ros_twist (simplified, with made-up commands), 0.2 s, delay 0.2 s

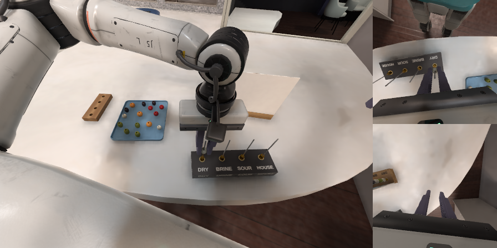R 599 -395 177, 0 0 -100, -24 -97 0, 30. L 340 44 97, -1 0 -100, -36 93 0, 18. Base. Head 20 51. Camera 142 26 444, 60 22 -77, 34 -94 0

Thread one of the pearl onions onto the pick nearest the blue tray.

right_twist: {linear: {x: 0.000, y: 0.000, z: 0.000}, angular: {x: 0.00, y: 0.00, z: 0.00}}
right_gripper: {position: 0.030}
left_twist: {linear: {x: 0.002, y: -0.001, z: -0.047}, angular: {x: 0.00, y: 0.00, z: 0.00}}
left_gripper: {position: 0.013}
cmd_vel: {linear: {x: 0.000, y: 0.000}, angular: {z: 0.00}}
head: {pan: 0.00, tilt: 0.00}
